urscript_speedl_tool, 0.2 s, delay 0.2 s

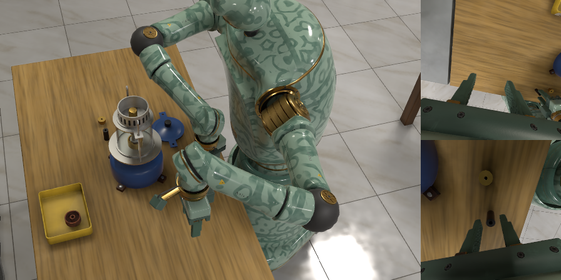R 47 1312 1033, 0 100 1, 78 -1 63, 34. L 10 1091 708, 0 100 1, -31 -1 95, 55. Base. Camera 1361, 4 75 66, 100 -5 0

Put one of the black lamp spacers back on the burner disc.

speedl(in_tool([0.000, -0.002, 0.011, 0.00, 0.00, 0.00]), a=5) # right
rq_move(177) # right
speedl(in_tool([0.000, 0.000, 0.000, 0.00, 0.00, 0.00]), a=5) # left
rq_move(127) # left
set_base([0.000, 0.000, 0.00])
